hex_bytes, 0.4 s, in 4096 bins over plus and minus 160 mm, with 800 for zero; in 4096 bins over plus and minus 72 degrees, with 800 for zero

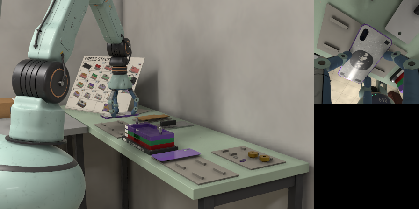R -148 298 1543, 0 100 0, 46 0 -89, 77, tips 0 -44 147, 39 27 147, -39 26 147. Base. Camera 374, 0 17 98, 100 2 0

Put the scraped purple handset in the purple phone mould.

80B9096F080280F760905800800800800800800800800800800800800
